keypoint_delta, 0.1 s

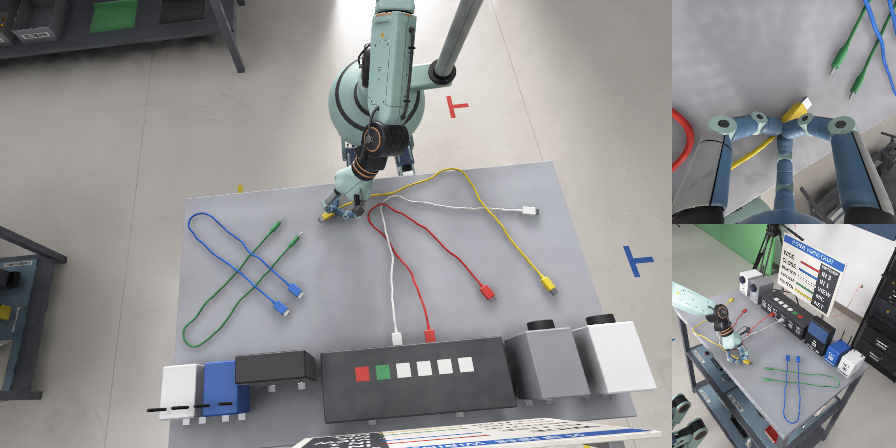R -67 937 429, -48 84 -26, -79 -28 55, 1, tips 0 -10 133, 5 3 130, -8 6 133. Base. Camera 948, -6 92 39, 100 7 0

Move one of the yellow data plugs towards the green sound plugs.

R500502501497500501504502496t500506496i496498498m508494494 B500500500
